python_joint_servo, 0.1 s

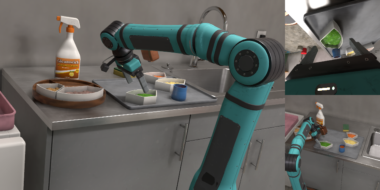R joints -28 -13 113 -32 88 105, 501 98 78, 15 -52 -84, 96 28 0, 104. Camera -862 567 511, 89 -33 -31, -30 -95 14
arm.servo_j([-0.488, -0.228, 1.976, -0.566, 1.531, 1.833])
arm.gripper.move(0.104)

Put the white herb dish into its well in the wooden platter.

arm.servo_j([-0.448, -0.239, 2.005, -0.581, 1.495, 1.810])
